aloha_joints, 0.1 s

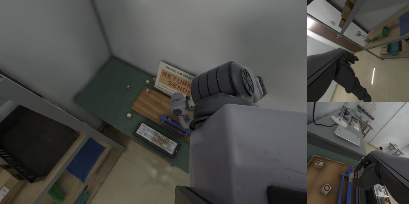R joints -51 27 117 50 -88 -130, -16 -315 883, -5 2 -100, -70 71 4, 4, tips 13 34 124, 22 61 126, 5 44 66, -12 41 58, -27 38 53. L joints -34 5 123 146 57 -149, 277 280 933, -1 34 -94, -92 -37 -12, 96, tips 15 12 123, 26 -105 124, 5 -106 125, -16 -106 122, -40 -102 103. Torso joints 660. Base. Head -83 66. Camera 167 -59 1751, 5 -41 -91, -99 -12 0
[-0.602, 0.079, 2.152, 2.548, 0.999, -2.601, 1.00, 0.015, 0.012, 0.123, 0.026, -0.105, 0.124, 0.005, -0.106, 0.125, -0.016, -0.106, 0.122, -0.040, -0.102, 0.103, -0.890, 0.463, 2.034, 0.881, -1.543, -2.266, 0.04, 0.013, 0.034, 0.124, 0.022, 0.061, 0.126, 0.005, 0.044, 0.066, -0.012, 0.041, 0.058, -0.027, 0.038, 0.053, 0.660, 0.000, 0.000, 0.000, -1.449, 1.151]

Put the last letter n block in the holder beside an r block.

[-0.602, 0.079, 2.153, 2.548, 1.000, -2.601, 1.00, 0.015, 0.012, 0.123, 0.026, -0.105, 0.124, 0.005, -0.106, 0.125, -0.016, -0.106, 0.122, -0.040, -0.102, 0.103, -0.863, 0.549, 2.043, 1.068, -1.381, -2.012, 0.00, 0.017, 0.047, 0.120, 0.021, 0.047, 0.121, 0.005, 0.044, 0.064, -0.011, 0.041, 0.057, -0.027, 0.039, 0.052, 0.661, 0.000, 0.000, 0.000, -1.448, 1.151]
